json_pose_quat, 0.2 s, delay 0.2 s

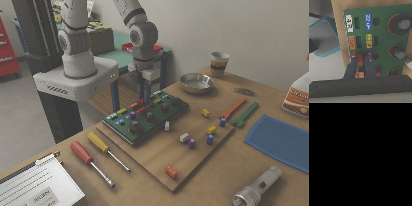R 483 -157 58, 0 0 -100, 93 -36 0, 21. Camera 743 -713 443, -30 77 -55, 92 38 2
{"arm": {"position": [0.483, -0.157, 0.058], "rotation": [0.002, 0.824, 0.567, 0.002], "gripper": 0.021}}

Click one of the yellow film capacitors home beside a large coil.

{"arm": {"position": [0.509, -0.161, 0.087], "rotation": [0.002, 0.829, 0.560, 0.002], "gripper": 0.024}}
